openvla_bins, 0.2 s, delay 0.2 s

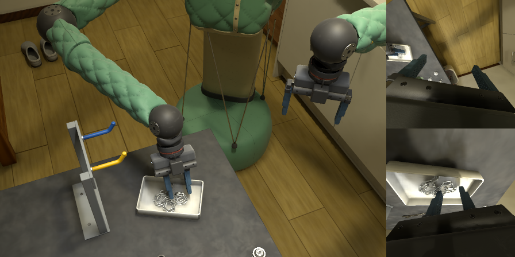R -36 170 1132, 15 90 41, 95 -25 18, 40. L 276 -35 978, 0 66 75, 97 18 -16, 110. Camera 996, 0 -66 -75

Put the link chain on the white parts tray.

126 115 121 128 128 128 93 128 128 128 128 128 128 255
